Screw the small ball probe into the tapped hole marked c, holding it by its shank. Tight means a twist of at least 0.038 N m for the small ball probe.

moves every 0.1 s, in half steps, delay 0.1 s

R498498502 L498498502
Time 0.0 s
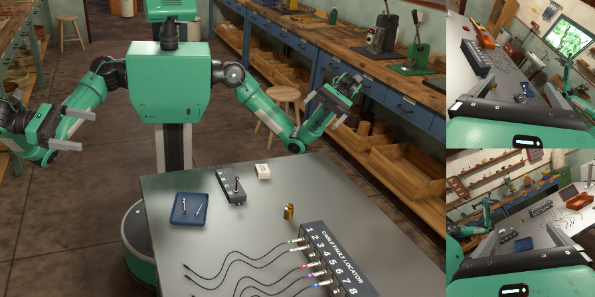C532 R417619460599516502499521402110e347673525 L577631519439519423424457549110e585699603

R498492502 L498492502
R498480502e502480498 L498478502e500480498
R497462504e502464500 L499462504e500462500
R497450504e502452498 L497450504e500452500
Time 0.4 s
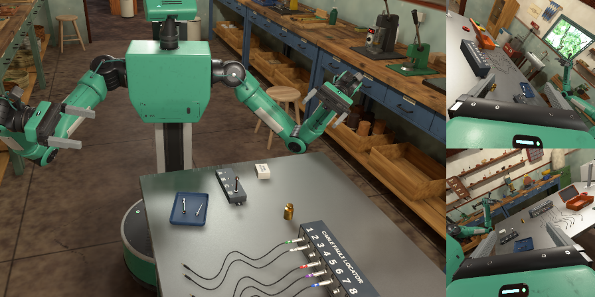C532 R417616460599517502499521402110e347671525 L577629519439519423424457549110e586698603

R499452504e502454498 L497450504e500454498
R500458502e502458500 L498456502e498458498
R498472502e502470500 L498472502e496472499
L498490502
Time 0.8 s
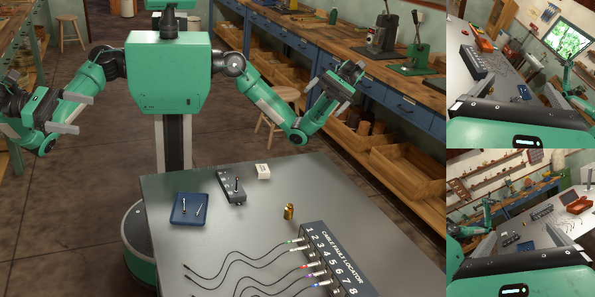C532 R417607460599517502499521402110e347662525 L577619519439519423424457549110e585688603

R498498502
hold
hold
hold
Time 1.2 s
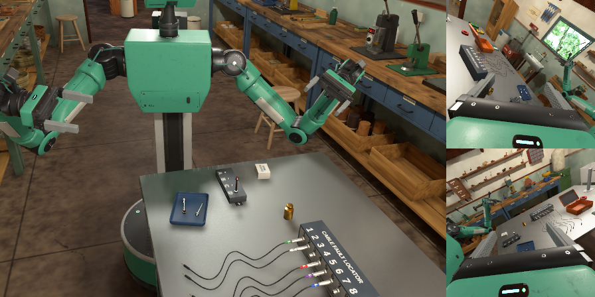C532 R417607460599517502499521402110e347660525 L577619519439519423424457549110e585687603

hold
L494498499
L489500492502500500500
L480502483504500499500
L473504476508502499500e501492482
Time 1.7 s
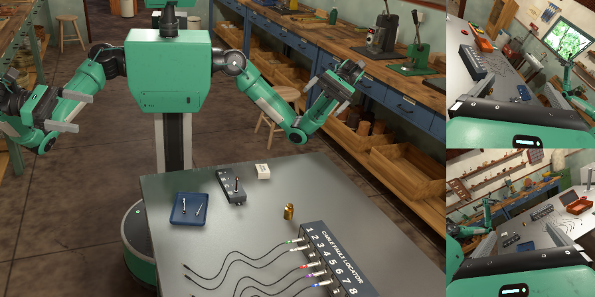C532 R417607460599517502499521402110e347660525 L576619517439520423424457549110e585687602

L464504471508502499500e500492474
L457506464510500497500e500492472
L447510458513500496500e502488470
L440512455513500496500e501486468
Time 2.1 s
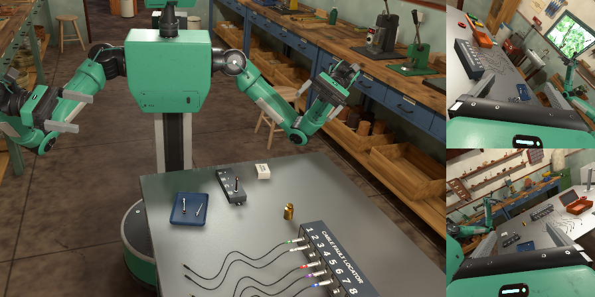C532 R417607460599517502499521402110e347661525 L568621510439526425424454546110e585685598

L432514454513500496500e499486464
L426516451515500494500e500482460
L420518450515500492500e500478458
L414520451516498490500
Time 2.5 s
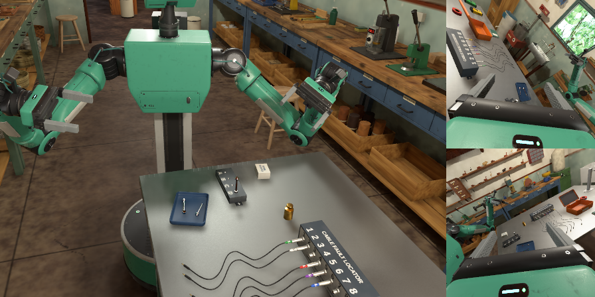C532 R417607460599517502499521402110e347661525 L554625499440536429422453542110e586682591

L407522454514496490500
L405526458514496488500e498474455
L402528462512496488500e498470455
L404530468510496485500e500466456
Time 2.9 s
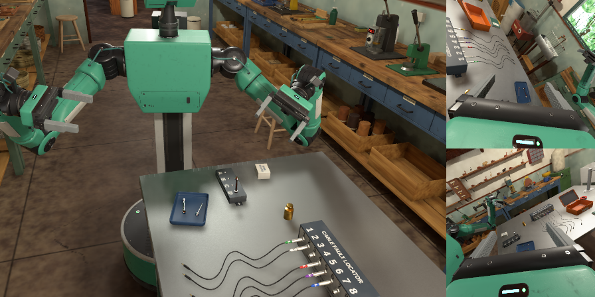C532 R417607460599517502499521402110e347660525 L533631488445549432417456534110e586675580

L405534472508496483500e498466455
L408536477506494483500e498462455
L409538483505494482500e498462457
L415540490502494484500e497460461
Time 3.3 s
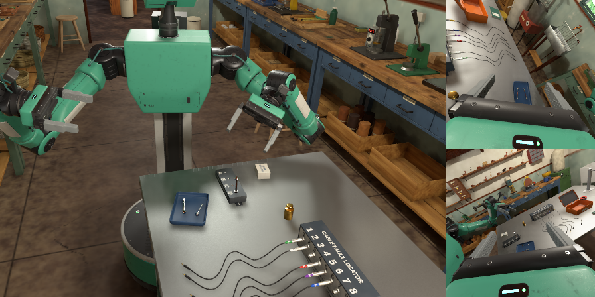C532 R417607460599517502499521402110e347661525 L514639483455559433411465529110e586667571

L422542495500496484500e499460465
L430544498498496484500e497458465
L437546501498496484500e499458467
L445548506496496483500e498456471
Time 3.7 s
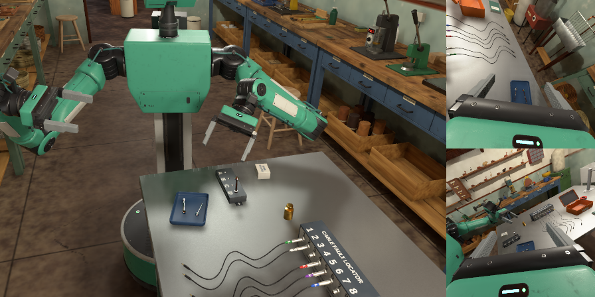C532 R417607460599517502499521402110e347661525 L500647482463564432407474526110e586661566

L452546509496496485500e501458476
L460546512496496487500e501458478
L468544514496498487500e501460480
L476542515494498487500e502464484
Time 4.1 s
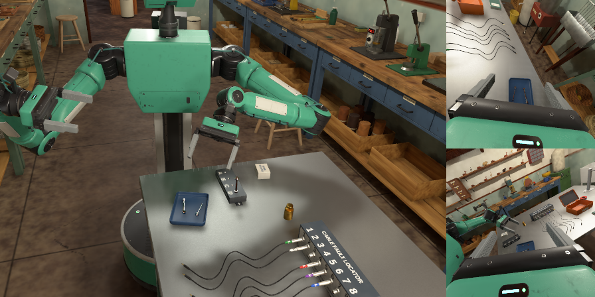C532 R417607460599516502499521402110e347660525 L491658483472565429404485524110e586652560

L482540516495498489500e500466486
L486538516495500491500e500466488
L490534513495500491500e503470490
L494532513495500493500e501472492
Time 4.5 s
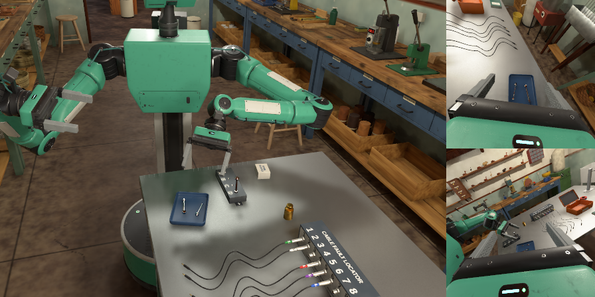C532 R417607460599516502499521402110e347660525 L487666486478564426403494523110e586644557

L496526514497500493500e499474492
L498522514e499478494
L498520512499500496500e499482494
L501516508499500496500e501488496
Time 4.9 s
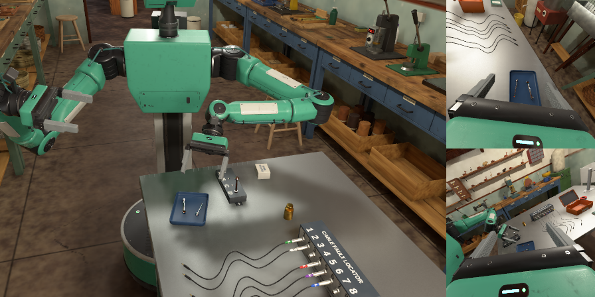C532 R417607460599516502499521402110e347660525 L486672488481563425403498523110e586639556

L501510506e502492498
Le500494498
hold
hold
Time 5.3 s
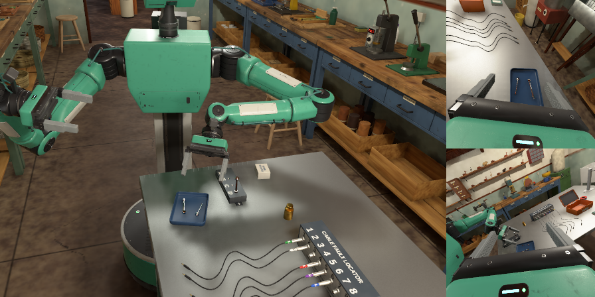C532 R417607460599516502499521402110e347660525 L487674489482563425403500523110e586637556

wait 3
L499498504
hold
L499498504
hold
hold
L500504502498500500493
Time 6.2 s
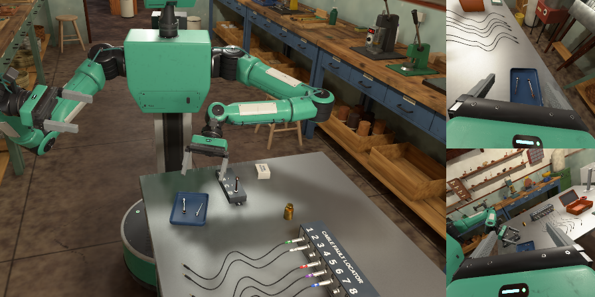C532 R417607460599516502499521402110e347661525 L486674489482563425403500523110e586636556

L500510502498500500474
L500518500
L500524500500502500479
L500530500
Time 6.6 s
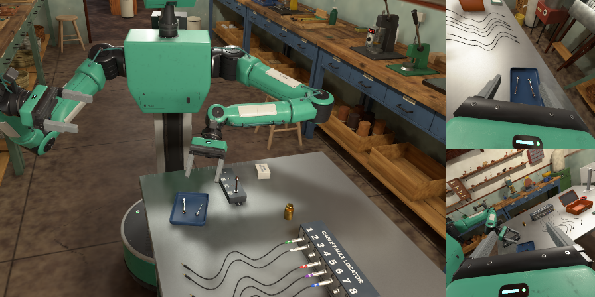C532 R417607460599516502499521402110e347661525 L486676489482563424403500523084e586638556

L500532498498500500480
L500532498
L500528500500500500493e496510499
L500520500
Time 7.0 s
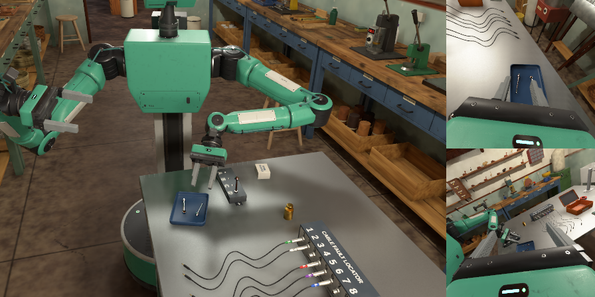C532 R417607460599516502499521402110e347660525 L486684488482563424403500524036e586643557

L500512500
hold
hold
L500498502
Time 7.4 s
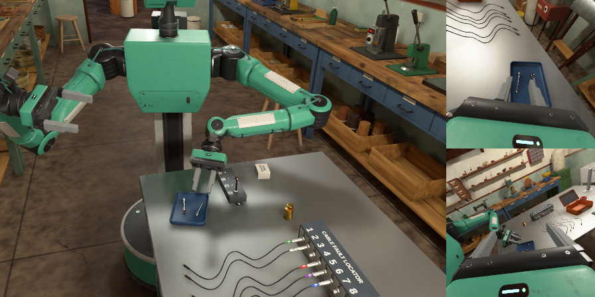C532 R417607460599516502499521402110e347660525 L486686488481563424403500524036e585643557

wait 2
L500504498498500500496
L499512492500500500486
L498524486
L495530479500502498492
